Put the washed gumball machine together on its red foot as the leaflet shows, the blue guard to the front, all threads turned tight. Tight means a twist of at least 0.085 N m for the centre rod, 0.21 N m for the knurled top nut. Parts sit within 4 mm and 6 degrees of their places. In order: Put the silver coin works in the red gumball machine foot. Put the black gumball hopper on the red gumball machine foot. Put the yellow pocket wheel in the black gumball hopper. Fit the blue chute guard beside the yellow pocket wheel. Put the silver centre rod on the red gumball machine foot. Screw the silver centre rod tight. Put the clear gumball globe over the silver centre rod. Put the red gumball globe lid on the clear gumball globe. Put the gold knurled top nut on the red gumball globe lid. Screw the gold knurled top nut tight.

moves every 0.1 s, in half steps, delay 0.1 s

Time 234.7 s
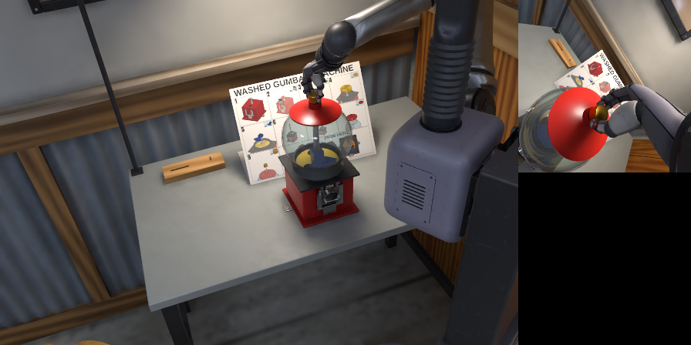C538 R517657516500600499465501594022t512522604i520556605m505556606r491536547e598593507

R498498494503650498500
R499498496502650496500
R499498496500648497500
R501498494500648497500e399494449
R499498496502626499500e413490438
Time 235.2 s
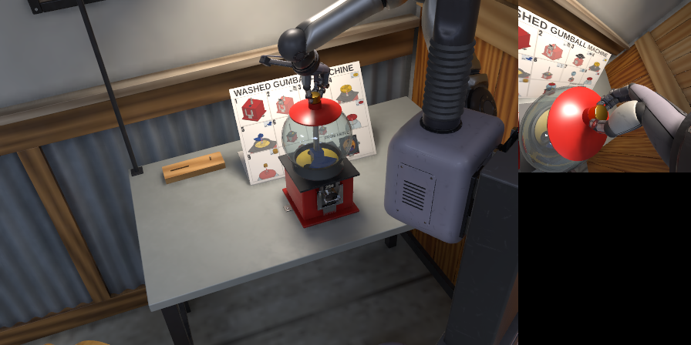C538 R517657516499600499567501575022t513521604i520556605m505556605r491536547e572587499

R499496496502596499500e432488436
R499496496503558500500
Rt501512497r500501500
Rt500508498i499494499m500494498
hold
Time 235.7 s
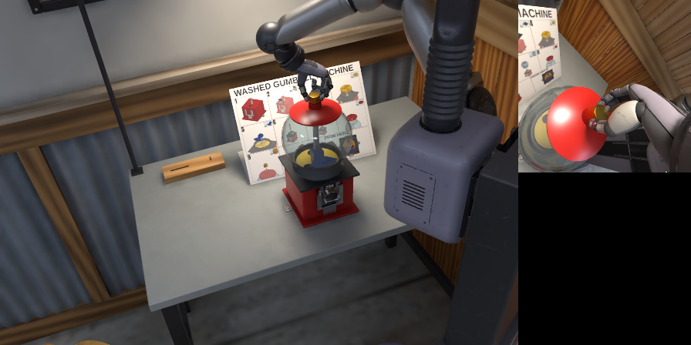C538 R517657516500600501598500518022t514521604i520556605m505555605r491536547e559586489

hold
hold
R499498496500496500500t500508498i499495498e496494488
R499498496500488500500t500504499i500498499m500497499e496492482
R499498496500470500500t500499500i500501500m500501500
R499498496500446500500t500498500i500502500m500502500
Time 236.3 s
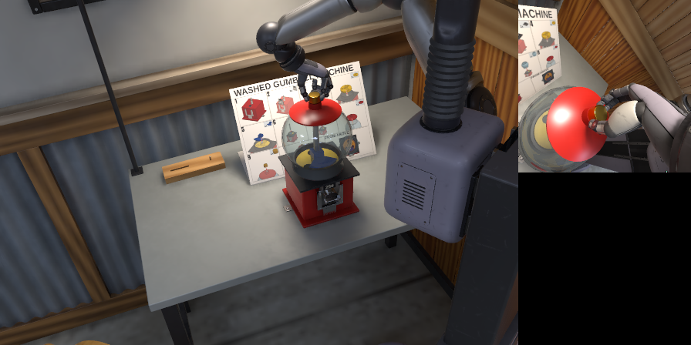C538 R517657516500600501598500521023t514520604i520556605m506555606r491537547e558585488

R498496497500410500500t500497500i500503500m500503500e543476489
R498498497500380500500t500496500i500503500m500504500
R499498498500362500500i500504500m500506500r500499503e588472505
R499498496500354500500t499499500r500499504e606480519
R501498494500352500500i500502500m500502500r500499504e629512567
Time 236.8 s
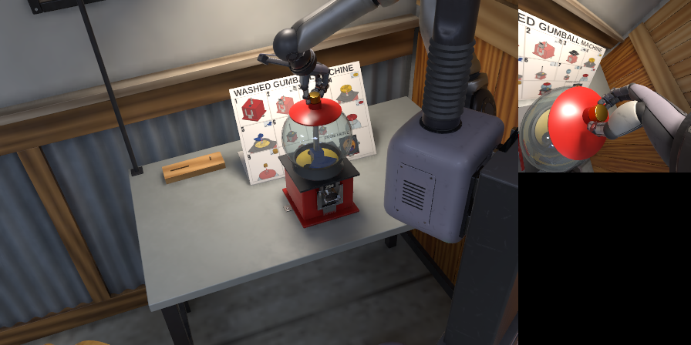C538 R516657516500600500559500581033t513516604i520562605m506561606r491536548e568580485

R501500494500350500500r500499504e645562620
R499500496500352500500i500499500r500499504e653618657
R500500503501354502500e646648645
R500498503501354502500i499499500m500499499r500499503
R500496500503354500500m500498499e613632564
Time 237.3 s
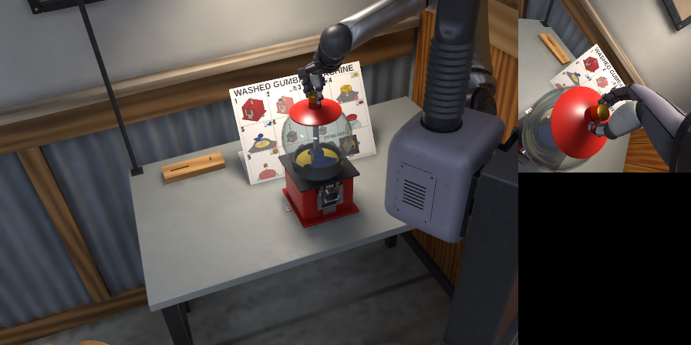C538 R517657515500600499456501590034t513516604i520562605m505563606r491534554e597594508

R500498497503356500500
R502500499501360502500
R501500502501364502500
R500498500501366502500
R498498501501362502500
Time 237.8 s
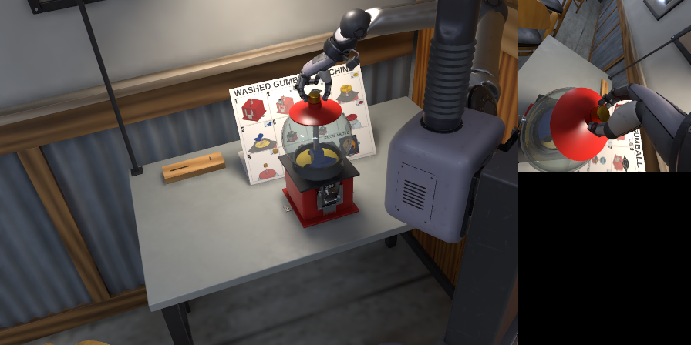C538 R517657515501600500400501509033t513516604i519562605m505562605r491534556e614616517

R497498500501356502500
R497498500500352500500
R498498497500350500500
R498498497498350501500
R498498497498350501500e380496513
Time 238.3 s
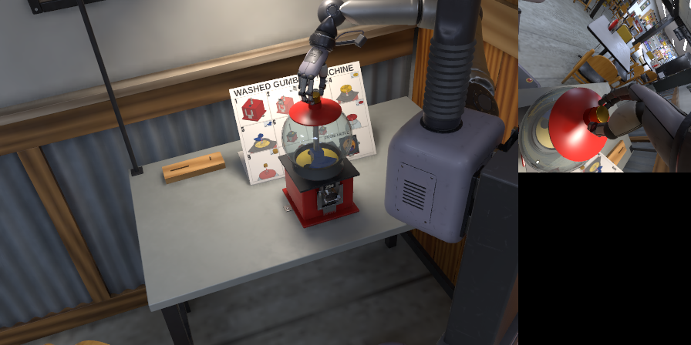C538 R517657516501600501442501419033t513516604i519562605m505562605r491534556e602618522

R498498497498350501500
R498500497500350500500
R499500496500350500500e390478480
R499500496500352500500e404452461
R500496497500370500500e426436451
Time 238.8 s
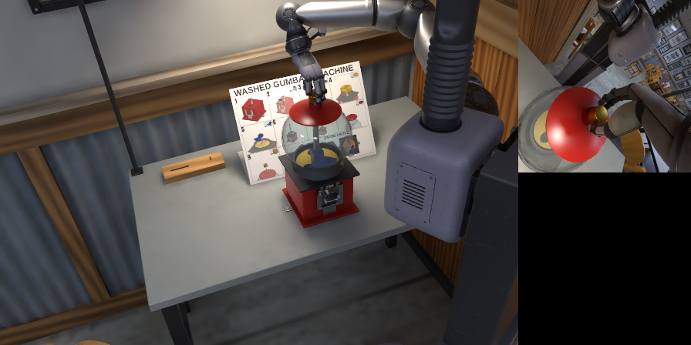C538 R517657516500600500545500411033t513516604i519562605m505562605r491534556e577616523

R500496497502400499500
R502496499502438499500
hold
R502498499500490500500
hold
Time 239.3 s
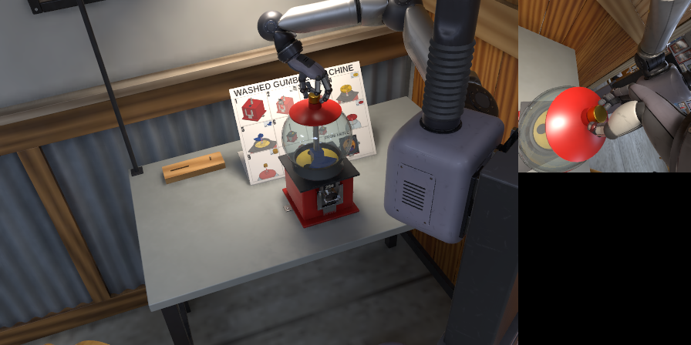C538 R517657516500600500586500450033t513516604i519562605m505562605r491534556e567608516

hold
R499498496500502500500t500505500i500495500m500496500
R499500498500504500500
R499500498500508500500i500495500m500496500
R500500497500512500500t500499500i500495500m500496500
R500498497500528500500i500495500m500496500
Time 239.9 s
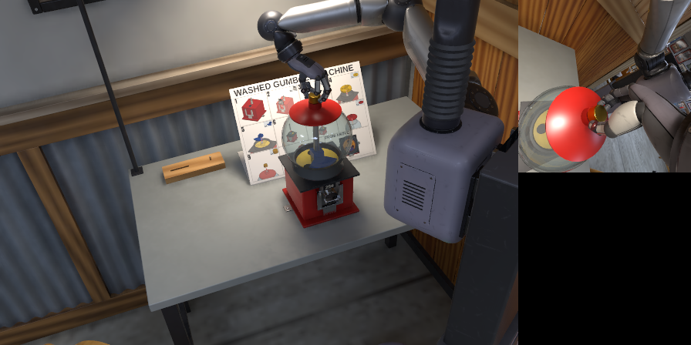C538 R516657516500600500586500448026t512519605i519558605m505558605r491534556e567608516

R500498497501546502500i501500500m500496500
R500498497501582502500i500501500m500495500
R500500497500614500500t501504499i500497499m500499499
R500498497500638500500t501510499i499493499m500497499r500500498
R502498499498648501500t501515497i499491498m499495497
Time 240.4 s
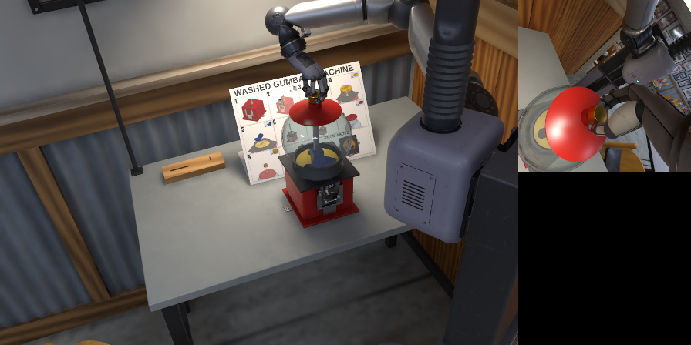C538 R517657516500600501557501418026t512517605i520556606m506555606r491534556e572608518

R500498497498650501500t502517496i499491498m499492497r500500497
R500498497498650501500
R502498496500648500500t503516496i499491497m500490496r500500498
R501498494500648500500r500500498
R501498494500648500500r500500498
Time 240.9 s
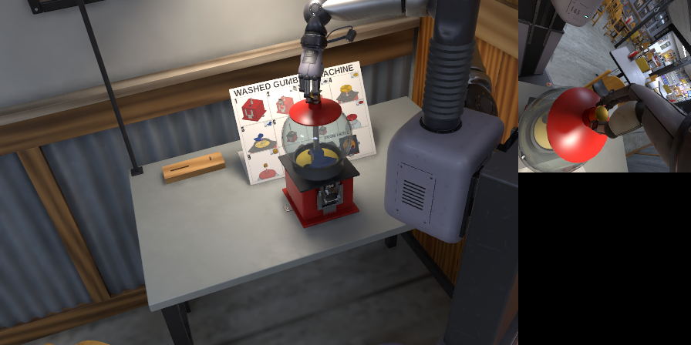C538 R517657516500600501455501411022t511520604i521554606m505555605r491534553e595606518

R501496494500646503500
R502496496500628503500r500500498e556448438
R503498495501606502500e541478465
R503498495501590502500e532508493
R502496496501588502500t505515496r500501498e518512501
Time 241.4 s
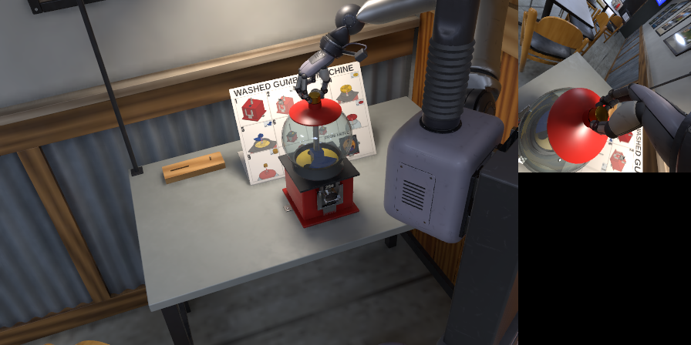C538 R516657516500600500401500488021t511521604i521553605m505556605r491534550e611598508

R502496496503596500500e498494494
R501496494502604499500e475466481
R502498493502618499500e450456481
R502498493502632499500i498490497r500501499e425462495
R501498494503642500500e401480514
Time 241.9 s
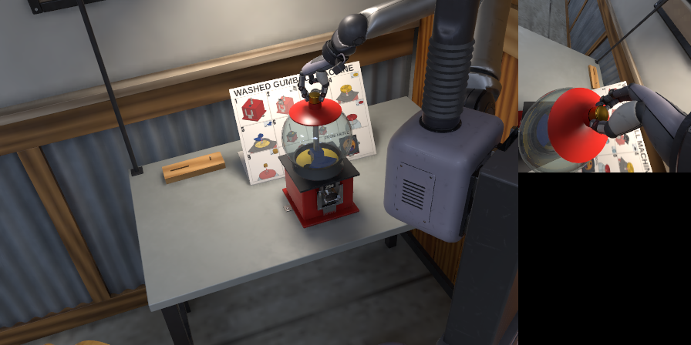C538 R516657516500600499417501556021t512521604i521554605m505556605r491535548e609596506

R501496494503648500500e381474504
R501496494503650500500
R499496493503650498500e364460462
R499496493502650496500
R499498493500648497500
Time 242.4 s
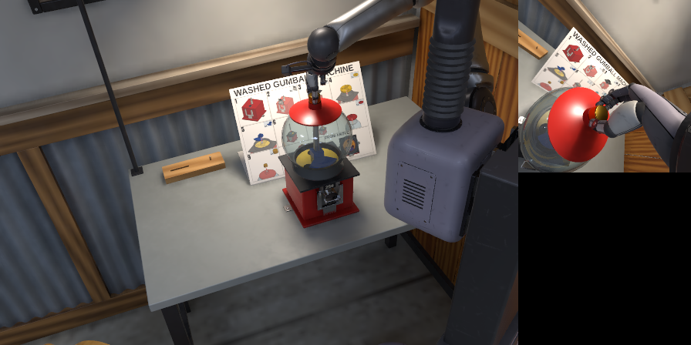C538 R516657516499600499508501600021t514521604i521554605m505556605r491536547e586589504

R499498493502648499500
R499498493500648497500e398494445
R499498493500628497500t500514497i497489497e411490435
R498496494500596497500e430488433
R498496494502558499500
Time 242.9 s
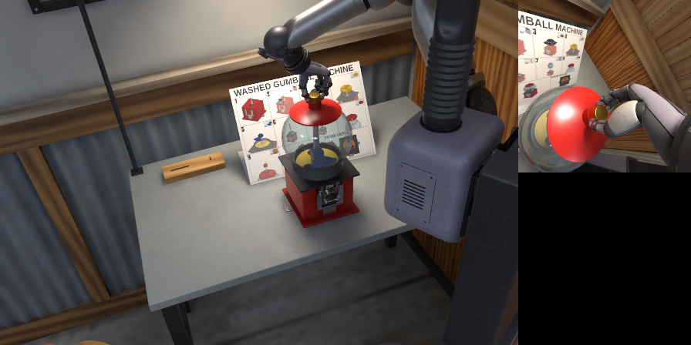C538 R517658516500600500591500542021t515521604i521554605m505555605r491536547e564587494

hold
hold
hold
R497496492500494500500t500513496i498491497m500492497e496496488
R497496492500488500500t500506499i499496499m500496499e498492481
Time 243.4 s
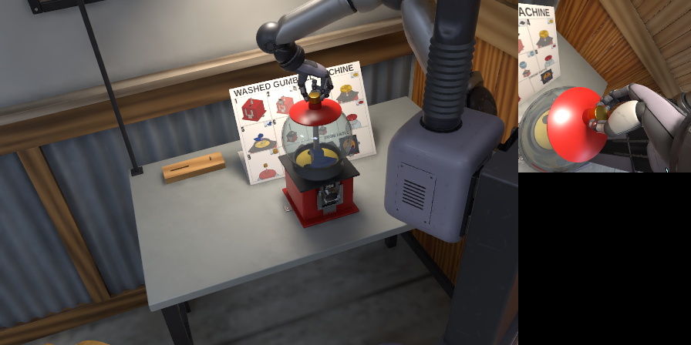C538 R517657516500600500599500517021t514521605i520554606m505555605r491536547e559586489

R497496492500468500500t500499500i500501500m500501500
R498498494500444500500t500498500i500501500m500502500
R498498494502408499500t499497500i500502500m500503500e541476488
R499498496502378499500t499496500i500502500m500503500
R499498496502360499500t499496500i499506499m500505500r500499503e588472505
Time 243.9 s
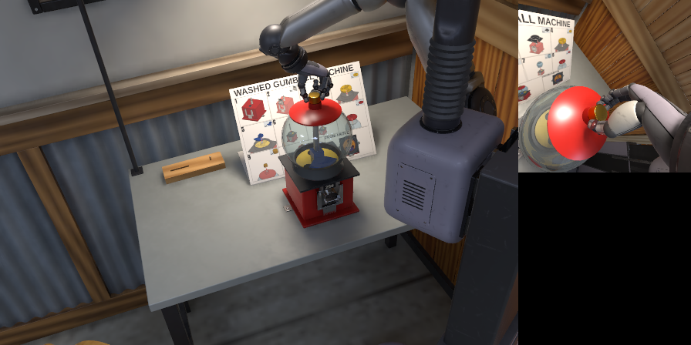C538 R516657516499600500591501543027t514519605i521558606m505558605r491536547e561583486

R499498496500352497500t499498500r500498505
R499498496500350497500t499500500i499504499r500498506e627510565
R499500496499350498500i500501500r500499505e645560620
R499500496500352500500i500499500r500500504e657618661
R500498500500354503500m500499500e650648646
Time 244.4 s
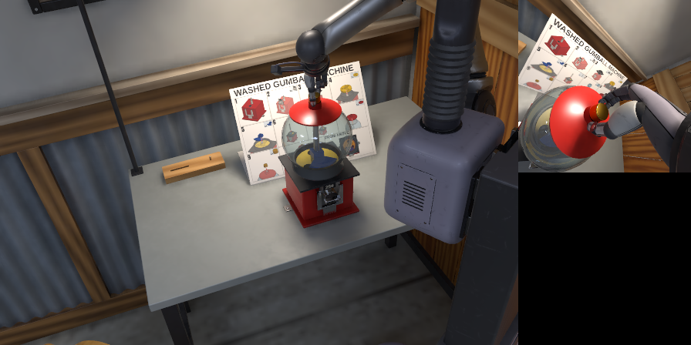C538 R516657515501600500508500600035t513516605i520564605m505563605r491534553e584582494

R501498502501354502500
R500496500501354502500
R500498497503356500500e586616542
R500498500501360502500
R501500502501364502500
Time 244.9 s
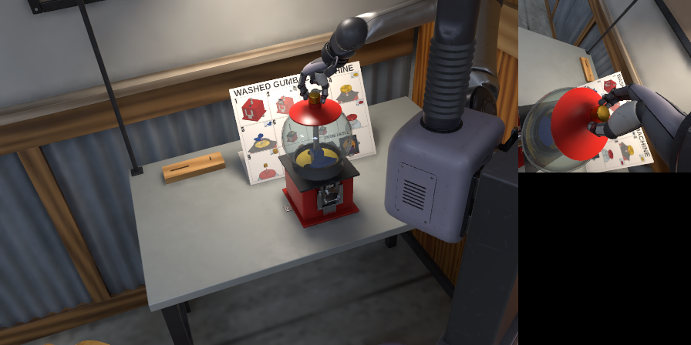C538 R517657515501600500416501555034t513516605i520563605m505562606r491534555e610609515

R500500503501366502500
R500500500501362502500e472530522
R497498500501358502500
R497498500500352500500
R496498498500350500500
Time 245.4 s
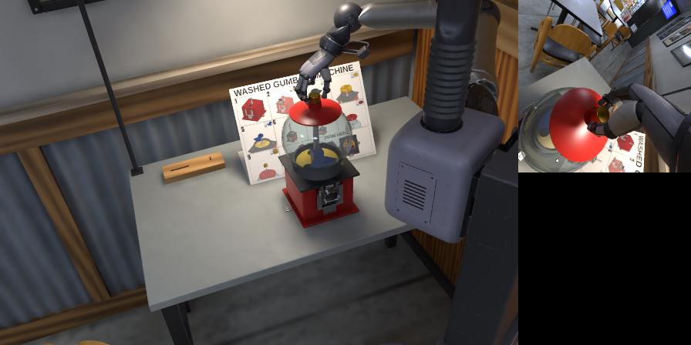C538 R517657516501600500408501460034t513516605i520562605m505562606r491534555e610620520

R498498497498348501500
R499498496498350501500e380496513
R499498496498350501500
R498500497500350500500
R498500497500350500500e390478480
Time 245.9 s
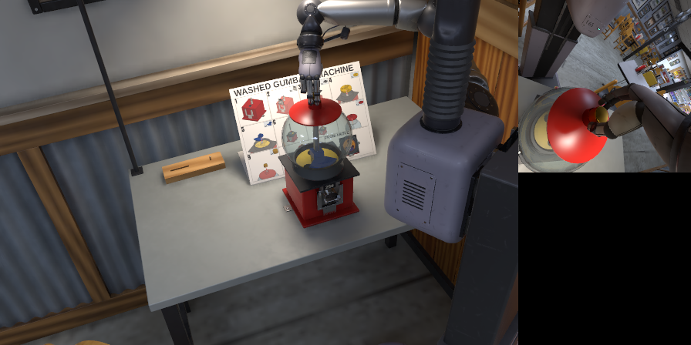C538 R517657516500600500492500400034t513516605i520562605m505562606r491534555e587618524

R498498497500352500500e404450461
R500496497502372499500e427436453
R500496497502400499500e452444459
R503496498502438499500
R502498499500468500500
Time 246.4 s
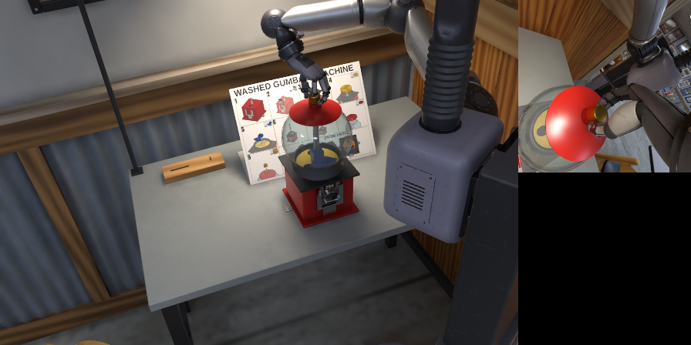C538 R516657516500600500579500439034t513516605i520562605m505562606r491534555e568610517

hold
hold
hold
Rt500501500m500499500
R500498497500502500500t500505500i500495500m500494500
R500498497500506500500
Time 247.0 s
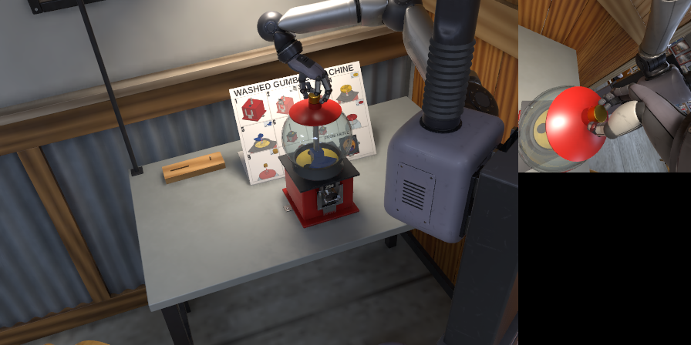C538 R517657516500600500587500450033t513517605i520562605m505562606r491534555e567608516

R502498499500508500500t500505500i500495500m500494500
R502498499500512500500t500500499i500495500m500494500
R502498499500526500500i500495500m500497500
R500498497500548500500t500502499i500499500m500499499
R500498497500584500500t501509499i500499499m500497498
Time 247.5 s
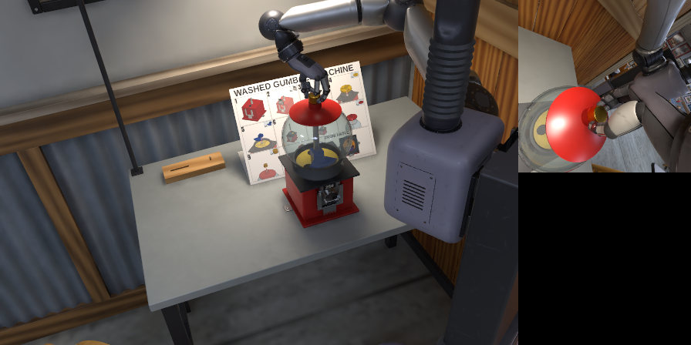C538 R517657516500600500581500442025t512518604i520556606m505555606r491534555e567608516

R500500497500616500500t501516497i499497498m500494497r500500498
R500498497500638500500t502519496i499494498m500491497
R502498496500646500500t502517496r500500497
R502498496500648500500t502516496i499493499
R502498496500650500500m499490496r500500498
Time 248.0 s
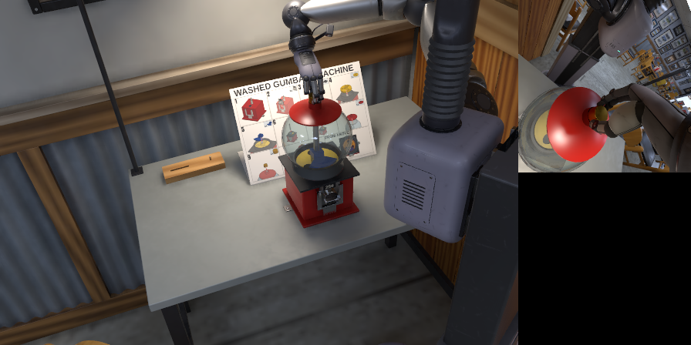C538 R517657516500600501508501400022t512521604i520556605m506556606r491534553e580608519

R502498496498650501500r500500498
R502498496498650501500
R501498494500648503500t503515496r500500498
R501498494501644502500
R501498494500628500500r500501498e555446437
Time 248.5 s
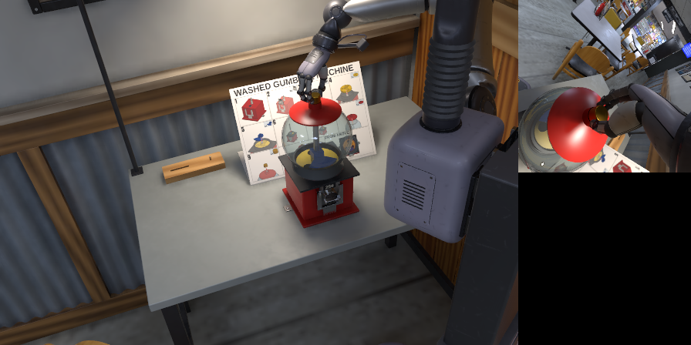C538 R517657516500600500415500447022t512521604i520556605m505556606r491534550e604605515

R502498493500608500500e540478464
R501498494500592500500e531508491
R502498496501590502500i499494498r500501498e518512501
R502498496503598500500e498490494
R501498494503606500500e474464480
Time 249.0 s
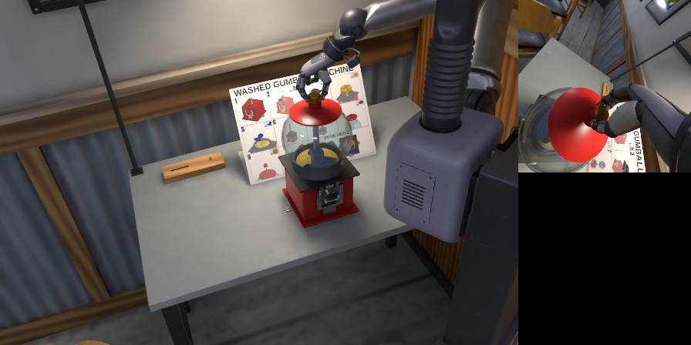C538 R517657516500600499402500521022t512522604i520556605m505557606r491535548e613600508

R501498494503620498500e448454482
R501498494502632499500e422464498
R499498496502644499500e399480513
R499498496503648500500e379474501
R499498496503650498500
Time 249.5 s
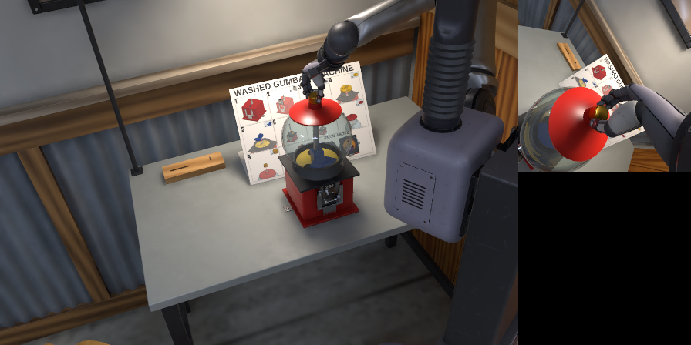C538 R516658516500600498457501590022t513522604i520557605m505557606r491536547e602594507

R499498496503650498500e365460461
R499498496502650496500
R499498496502648499500
R502498496500648497500
R501498494500646497500e400492447
